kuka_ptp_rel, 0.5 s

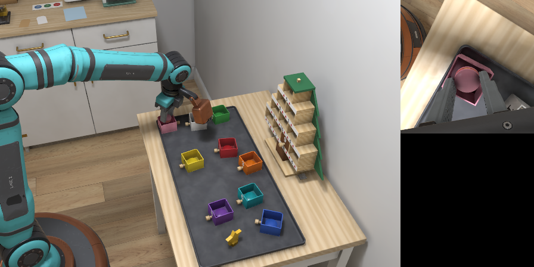R joints -28 5 109 12 70 65, 576 317 61, -16 14 -98, 67 75 0, 34. Camera 487 -849 1050, 13 72 -68, 98 -18 -1

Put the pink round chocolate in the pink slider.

PTP_REL {A1 0.14, A2 0.16, A3 0.56, A4 -0.18, A5 -0.73, A6 -0.75}
GRIP(31.2)
